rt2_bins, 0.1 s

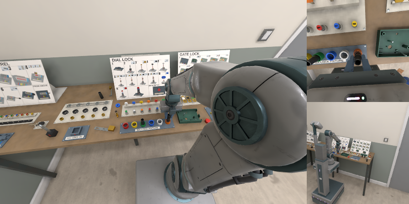R 348 10 63, 0 0 -100, 0 -100 0, 22. Base. Head -7 46. Camera 3 141 562, 69 -8 -72, -11 -99 0

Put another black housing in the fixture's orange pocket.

0 129 128 124 128 128 128 255 128 128 128 128 128
